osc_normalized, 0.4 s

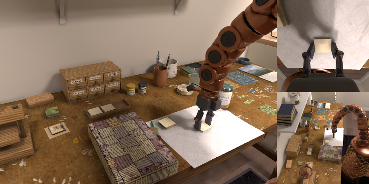R 243 -359 768, 0 0 -100, -65 -76 0, 50. Camera 323 357 1273, 22 -85 -48, -97 -26 2

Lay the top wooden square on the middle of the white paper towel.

[-0.003, 0.001, -0.021, 0.000, 0.000, 0.000, 0.08]
